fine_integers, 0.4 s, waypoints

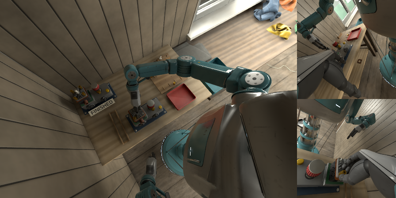R 482 -84 204, 0 0 -100, -43 90 0, 18, tips 16 31 124, 24 64 125, 7 63 125. L 280 182 173, 0 0 -100, -34 94 0, 64, tips 15 7 124, 15 -100 125, 7 -44 75. Base. Camera 303 118 993, 16 -31 -94, -92 -39 -3
48214,-8391,20361,-6964,30584,44,1762,1572,3066,12444,2370,6365,12536,652,6290,12487,27974,18235,17338,5481,-30931,-5,6422,1536,729,12423,1480,-10030,12493,663,-4356,7454,0,0,0

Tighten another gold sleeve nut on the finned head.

48255,-8358,20327,-6954,30585,40,784,1538,3568,12441,2370,5865,12536,652,5890,12487,28064,18254,17318,5390,-30923,97,6390,1544,715,12428,1478,-10103,12465,665,-4357,7466,-20,-43,0
